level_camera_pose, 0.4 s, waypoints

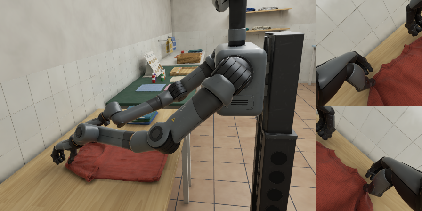R -412 554 1121, -28 96 2, -96 -28 10, 21, tips 17 28 123, 25 65 125, 6 66 124, -14 64 121. L -459 549 915, -26 96 8, 91 27 -31, 21, tips 17 -27 123, 25 -65 124, 6 -65 124, -14 -65 121. Base. Camera 586, -2 33 94, 100 7 0
R397638530472596502404472510021t500500500i500500500m500500500r500500500 L385637479474596508591527469021t500500500i500500500m500500500r500500500 B500500500

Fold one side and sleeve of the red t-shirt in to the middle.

R396638531472596502405472510025t500498500i501503500m500502500r500503500 L384637479474596508591527469025t500502500i500498500m500498500r500498500
